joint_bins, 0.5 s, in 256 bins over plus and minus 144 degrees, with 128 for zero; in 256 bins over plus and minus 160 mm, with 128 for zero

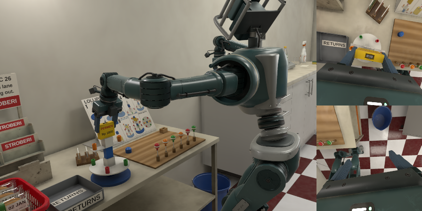R joints 142 89 -117 124 -75 110 -143, 307 -383 318, 0 0 -100, 0 -100 0, 110. L joints 95 69 -94 97 -92 72 13, 520 373 224, 33 -9 -94, -26 -97 0, 69. Torso joints 390. Base. Camera -250 1166 565, 52 -82 -24, -85 -53 -6

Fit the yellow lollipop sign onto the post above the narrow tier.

128 128 128 128 128 128 128 255 128 128 128 128 128 128 128 196 128 128 128 128
